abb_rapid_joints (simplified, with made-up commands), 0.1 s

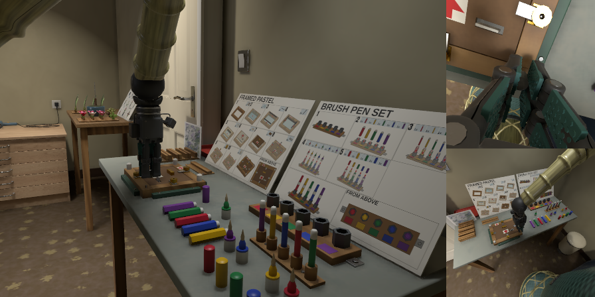R joints 136 24 42 126 -63 -50 83, 562 -56 874, 0 0 -100, -17 -99 0, 11. Torso joints 522. Camera 161 -872 1124, 61 76 -21, 78 -62 2
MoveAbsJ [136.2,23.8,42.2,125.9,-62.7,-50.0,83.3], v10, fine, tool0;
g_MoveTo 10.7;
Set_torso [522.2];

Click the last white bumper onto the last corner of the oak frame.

MoveAbsJ [136.2,23.5,42.0,126.4,-63.0,-49.4,83.9], v20, fine, tool0;
g_MoveTo 0.1;
